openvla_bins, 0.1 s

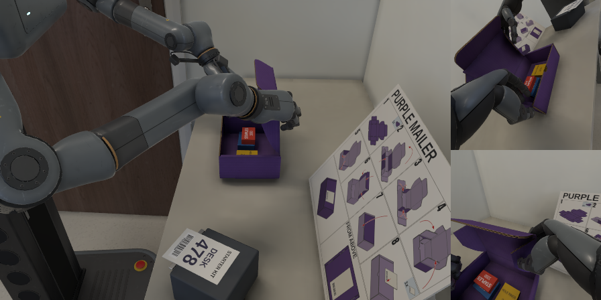R 109 -78 863, 6 27 96, 99 -15 -2, 26, tips 16 26 123, 25 68 124, 6 69 124, -14 66 121. L 2 -113 1063, 13 85 51, -68 -30 67, 23, tips 17 -27 123, 25 -68 125, 6 -64 124, -14 -68 121. Base. Camera 1394, -2 -81 -59

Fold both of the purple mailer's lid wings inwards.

128 128 128 128 128 128 25 127 127 128 128 128 128 128 127 128 128 127 128 128 128 128 128 128 128 89 128 128 128 128 128 128 128 126 128 128 128 128 128 128 128
